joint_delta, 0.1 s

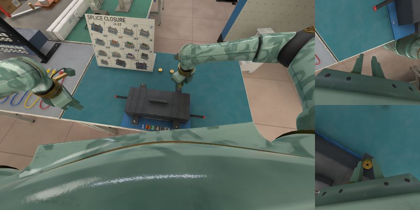R joints 83 37 -106 102 99 -83 61, 431 -167 111, 1 0 -100, 52 -85 0, 27. L joints 53 76 -64 129 105 -102 33, 331 329 184, 1 -1 -100, -77 -64 0, 24. Torso joints 402. Base. Camera 104 -6 615, 40 -4 -92, -10 -99 0

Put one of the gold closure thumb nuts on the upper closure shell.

R496505498507492503502473
